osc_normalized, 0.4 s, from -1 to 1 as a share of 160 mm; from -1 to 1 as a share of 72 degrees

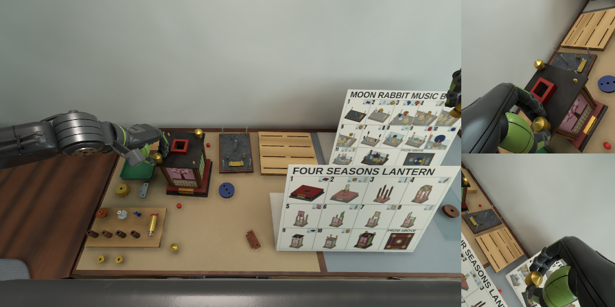R 352 -396 455, 0 0 -100, 92 40 0, 18, tips 15 28 124, 23 61 126, 6 61 126, -10 43 56, -22 42 51. L 407 207 214, 0 1 -100, -88 48 1, 18, tips 16 -29 124, 24 -62 125, 6 -62 125, -9 -40 58, -21 -41 53. Base. Head 0 55. Camera 93 -1 680, 57 0 -82, 0 -100 0

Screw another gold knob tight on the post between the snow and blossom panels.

[0.000, 0.000, 0.000, 0.000, 0.000, 0.000, 0.93, 0.000, 0.000, 0.000, 0.000, 0.000, 0.000, 0.000, 0.000, 0.000, 0.000, 0.000, 0.000, 0.000, 0.000, 0.000, 0.005, 0.003, -0.001, 0.002, -0.004, -0.401, 0.93, 0.000, 0.000, 0.000, 0.000, 0.000, 0.000, 0.000, 0.000, 0.000, -0.003, -0.003, -0.006, -0.003, -0.008, -0.013, 0.000, 0.000, 0.000, 0.000, 0.000]
